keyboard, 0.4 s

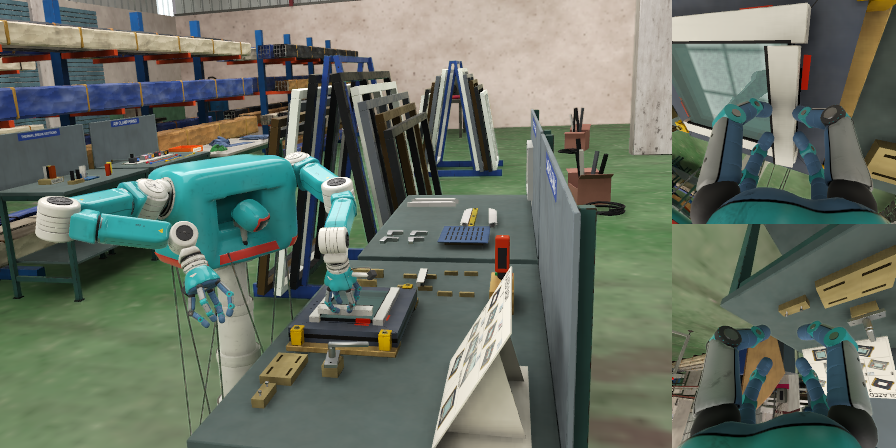R -310 537 1424, 39 82 -43, 91 -40 6, 44, tips 0 -29 123, 28 0 123, 0 29 123, -29 0 123. L -9 606 1651, 9 94 32, 51 24 -83, 34, tips 0 22 122, 26 0 123, 0 -26 123, -24 0 123. Base. Camera 712, -1 22 97, 100 5 0

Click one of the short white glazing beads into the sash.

R> x1 L> d3 f6 s3 l1 x15
